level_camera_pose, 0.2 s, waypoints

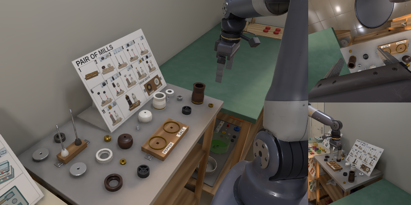R 255 422 786, 0 100 0, -52 0 -86, 105. Base. Camera 648, 0 58 82, 100 -1 0
R564605447500600500448500414105 B500500500

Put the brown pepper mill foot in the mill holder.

R556608439502600499459500409071
